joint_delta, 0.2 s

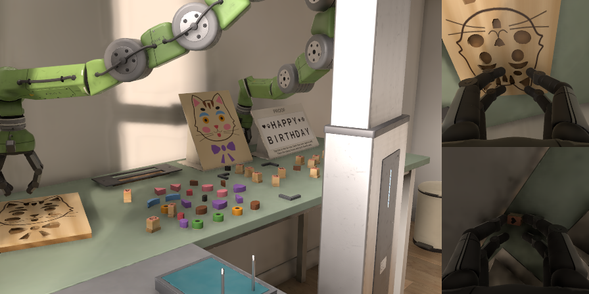R joints 26 -1 49 39 159 83 -75, 558 -414 785, 28 -8 -96, -88 -43 -22, 23, tips 18 -20 147, 18 20 147, -18 19 146, -18 -19 146. L joints 31 48 6 31 148 103 -8, 583 499 835, 0 0 -100, 58 82 0, 34, tips 18 25 147, 18 -25 146, -18 -25 146, -18 25 146. Torso joints 745. Base. Camera -449 1031 1170, 59 -78 -22, -80 -60 0

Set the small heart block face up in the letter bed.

R500500500500500500500482t500513494i500480491m500482492r500518492 L500500500500500500500501t500501500i500500500m500500500r500500500 B500500500
